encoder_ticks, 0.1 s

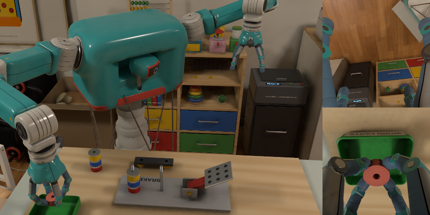R joints 85 78 -79 77 101 -86 10, 530 -471 70, 0 0 -100, 99 13 0, 27, tips 0 -19 123, 20 0 123, 0 21 122, -20 0 122. L joints 93 91 -61 126 -64 97 -31, 352 322 182, 0 0 -100, 0 -100 0, 126, tips 0 73 123, 73 0 123, 0 -73 123, -73 0 123. Torso joints 297. Camera 1215 -562 684, -75 44 -50, 52 86 -2
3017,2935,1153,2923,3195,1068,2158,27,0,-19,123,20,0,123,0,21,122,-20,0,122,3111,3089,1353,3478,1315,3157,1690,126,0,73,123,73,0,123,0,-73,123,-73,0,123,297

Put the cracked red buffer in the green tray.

2995,2922,1152,2909,3188,1090,2143,12,0,-5,116,-1,0,112,0,0,112,1,0,111,3111,3089,1354,3479,1315,3157,1690,126,0,73,123,73,0,123,0,-73,123,-73,0,123,297
